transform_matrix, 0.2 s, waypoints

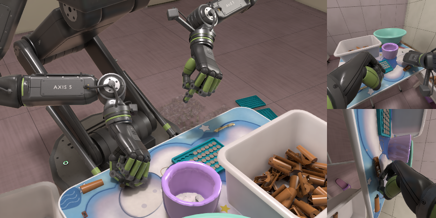R 364 -270 1, 16 -65 -74, 96 27 -3, 0, tips 18 38 106, 19 53 107, 7 44 69, -10 41 61, -21 40 55. L 343 -37 119, 0 -60 -80, -95 26 -20, 0, tips 21 -44 81, 18 -48 125, 6 -44 75, -10 -40 66, -22 -39 60. Camera 827 -602 624, -57 57 -59, 71 71 0
right matrix: -0.220 0.962 0.160 0.364 0.709 0.270 -0.651 -0.270 -0.670 -0.030 -0.742 0.001; gripper: 0.000; thumb: 0.018 0.038 0.106; index: 0.019 0.053 0.107; middle: 0.007 0.044 0.069; ring: -0.010 0.041 0.061; little: -0.021 0.040 0.055
left matrix: -0.326 -0.945 0.003 0.343 -0.760 0.260 -0.596 -0.037 0.563 -0.197 -0.803 0.119; gripper: 0.000; thumb: 0.021 -0.044 0.081; index: 0.018 -0.048 0.125; middle: 0.006 -0.044 0.075; ring: -0.010 -0.040 0.066; little: -0.022 -0.039 0.060

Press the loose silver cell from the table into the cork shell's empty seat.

right matrix: -0.220 0.962 0.161 0.365 0.709 0.271 -0.651 -0.271 -0.670 -0.029 -0.742 0.003; gripper: 0.004; thumb: 0.018 0.032 0.107; index: 0.018 0.061 0.108; middle: 0.006 0.043 0.073; ring: -0.010 0.041 0.063; little: -0.021 0.040 0.058
left matrix: -0.327 -0.945 0.004 0.343 -0.760 0.260 -0.596 -0.037 0.562 -0.198 -0.803 0.119; thumb: 0.021 -0.045 0.081; little: -0.022 -0.038 0.061
